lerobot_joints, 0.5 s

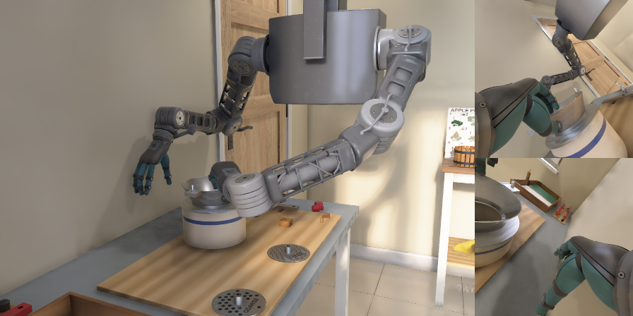R joints -41 28 30 134 39 -64 1, 333 -414 131, 0 0 -100, 100 0 0, 96, tips 15 -12 123, 21 106 124, 4 106 125, -13 107 122. L joints 53 -2 -68 39 135 -92 -107, 422 -138 168, -50 -57 -65, 46 47 -76, 24, tips 15 -28 124, 24 -66 125, 6 -67 125, -10 -40 65. Torso joints 519. Base. Camera 1292 353 449, -87 -45 -19, -45 89 -2
{"right_j1.pos": -40.9, "right_j2.pos": 28.4, "right_j3.pos": 29.6, "right_j4.pos": 134.2, "right_j5.pos": 39.5, "right_j6.pos": -63.5, "right_j7.pos": 1.3, "right_grip.pos": 100, "right_thumb_x.pos": 14.9, "right_thumb_y.pos": -12.0, "right_thumb_z.pos": 123.1, "right_index_x.pos": 21.1, "right_index_y.pos": 105.6, "right_index_z.pos": 124.2, "right_middle_x.pos": 3.9, "right_middle_y.pos": 106.3, "right_middle_z.pos": 125.3, "right_ring_x.pos": -12.6, "right_ring_y.pos": 106.7, "right_ring_z.pos": 121.6, "left_j1.pos": 53.2, "left_j2.pos": -2.2, "left_j3.pos": -67.9, "left_j4.pos": 39.4, "left_j5.pos": 134.9, "left_j6.pos": -91.5, "left_j7.pos": -106.6, "left_grip.pos": 25, "left_thumb_x.pos": 15.2, "left_thumb_y.pos": -27.6, "left_thumb_z.pos": 124.0, "left_index_x.pos": 23.8, "left_index_y.pos": -66.2, "left_index_z.pos": 125.0, "left_middle_x.pos": 6.3, "left_middle_y.pos": -66.5, "left_middle_z.pos": 125.2, "left_ring_x.pos": -9.9, "left_ring_y.pos": -40.0, "left_ring_z.pos": 65.4, "t1.pos": 519.2, "forward.pos": 0.0, "left.pos": 0.0, "turn_left.pos": 0.0}

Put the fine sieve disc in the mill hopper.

{"right_j1.pos": -40.9, "right_j2.pos": 28.4, "right_j3.pos": 29.6, "right_j4.pos": 134.3, "right_j5.pos": 39.5, "right_j6.pos": -63.6, "right_j7.pos": 1.3, "right_grip.pos": 100, "right_thumb_x.pos": 14.9, "right_thumb_y.pos": -12.0, "right_thumb_z.pos": 123.1, "right_index_x.pos": 21.1, "right_index_y.pos": 105.6, "right_index_z.pos": 124.3, "right_middle_x.pos": 3.9, "right_middle_y.pos": 106.3, "right_middle_z.pos": 125.3, "right_ring_x.pos": -12.6, "right_ring_y.pos": 106.7, "right_ring_z.pos": 121.6, "left_j1.pos": 53.5, "left_j2.pos": 18.4, "left_j3.pos": -69.3, "left_j4.pos": 72.9, "left_j5.pos": 126.9, "left_j6.pos": -79.0, "left_j7.pos": -89.7, "left_grip.pos": 29, "left_thumb_x.pos": 15.1, "left_thumb_y.pos": -25.1, "left_thumb_z.pos": 124.2, "left_index_x.pos": 23.8, "left_index_y.pos": -68.4, "left_index_z.pos": 125.0, "left_middle_x.pos": 6.3, "left_middle_y.pos": -68.6, "left_middle_z.pos": 125.2, "left_ring_x.pos": -9.9, "left_ring_y.pos": -40.0, "left_ring_z.pos": 65.9, "t1.pos": 518.7, "forward.pos": 0.0, "left.pos": 0.0, "turn_left.pos": 0.0}
